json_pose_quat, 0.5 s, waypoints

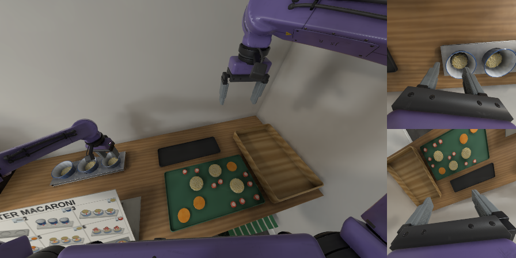R 467 -160 1278, 0 0 -100, 0 100 0, 94. L 479 415 933, 0 0 -100, 4 100 0, 55. Base. Head -2 49. Camera 127 -2 1531, 65 -3 -76, -4 -100 0
{"right": {"position": [0.467, -0.160, 1.278], "rotation": [0.000, -0.001, 1.000, 0.000], "gripper": 0.094}, "left": {"position": [0.479, 0.415, 0.933], "rotation": [0.001, -0.021, -1.000, 0.000], "gripper": 0.055}, "base": [0.000, 0.000, 0.000], "head": [-0.039, 0.860]}

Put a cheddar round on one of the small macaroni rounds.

{"left": {"position": [0.429, 0.215, 0.963], "rotation": [0.001, -0.289, -0.957, 0.000], "gripper": 0.063}}
